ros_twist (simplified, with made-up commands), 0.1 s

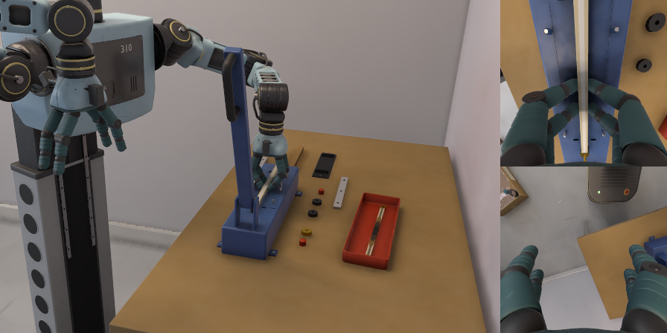R 329 -262 304, 0 0 -100, 0 100 0, 112, tips 19 -66 131, 19 66 131, -19 66 131, -19 -66 131. L 385 243 84, 1 -3 -100, 95 30 0, 5, tips 19 10 130, 19 -12 130, -19 -11 130, -19 11 130. Base. Camera 1034 -813 640, -51 77 -38, 82 57 3

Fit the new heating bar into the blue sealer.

right_twist: {linear: {x: 0.000, y: 0.000, z: 0.000}, angular: {x: 0.00, y: 0.00, z: 0.00}}
right_gripper: {position: 0.112}
right_thumb: {thumb_x: 0.000, thumb_y: 0.000, thumb_z: 0.000}
right_index: {index_x: 0.000, index_y: 0.000, index_z: 0.000}
right_middle: {middle_x: 0.000, middle_y: 0.000, middle_z: 0.000}
right_ring: {ring_x: 0.000, ring_y: 0.000, ring_z: 0.000}
left_twist: {linear: {x: 0.000, y: 0.001, z: 0.039}, angular: {x: 0.00, y: 0.00, z: 0.00}}
left_gripper: {position: 0.000}
left_thumb: {thumb_x: 0.000, thumb_y: 0.000, thumb_z: 0.000}
left_index: {index_x: 0.000, index_y: 0.000, index_z: 0.000}
left_middle: {middle_x: 0.000, middle_y: 0.000, middle_z: 0.000}
left_ring: {ring_x: 0.000, ring_y: 0.000, ring_z: 0.000}
cmd_vel: {linear: {x: 0.000, y: 0.000}, angular: {z: 0.00}}
